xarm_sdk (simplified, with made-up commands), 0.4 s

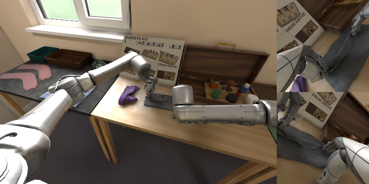R 639 -41 18, 3 -1 -100, 98 -20 3, 96, tips 10 -5 134, 26 107 135, 6 107 135, -11 44 71. L 692 130 28, -19 6 -98, -94 29 20, 0, tips 17 -43 134, 26 -58 135, 7 -59 135, -11 -43 71. Base. Head 17 41. Camera 137 25 551, 71 22 -66, 29 -96 0
right.set_servo_cartesian([638.7, -41.1, 17.9, 178.4, 0.0, 78.4])
right.set_gripper_position(786)
right.move_thumb(9.5, -4.9, 133.9)
right.move_index(25.6, 107.1, 135.2)
right.move_middle(6.4, 107.2, 135.4)
right.move_ring(-10.6, 43.6, 71.4)
left.set_servo_cartesian([692.3, 130.1, 27.9, 168.4, -0.2, -107.3])
left.set_gripper_position(0)
left.move_thumb(17.3, -43.1, 134.3)
left.move_index(25.7, -57.9, 135.3)
left.move_middle(7.1, -59.5, 135.1)
left.move_ring(-10.8, -43.4, 70.5)
base.move(0.0, 0.0, 0.0)
head.move(17.1, 41.3)

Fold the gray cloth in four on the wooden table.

right.set_servo_cartesian([638.9, -40.9, 17.9, 178.5, 0.0, 78.4])
right.set_gripper_position(788)
right.move_thumb(9.3, -4.7, 133.9)
right.move_middle(6.4, 107.0, 135.4)
right.move_ring(-10.6, 43.6, 71.5)
left.set_servo_cartesian([700.2, 129.6, 27.8, 168.4, -0.2, -107.3])
left.set_gripper_position(111)
left.move_thumb(16.0, -34.6, 134.2)
left.move_index(25.8, -66.5, 135.3)
left.move_middle(6.6, -66.4, 135.1)
left.move_ring(-10.8, -43.6, 70.6)
base.move(0.1, -0.2, 0.0)
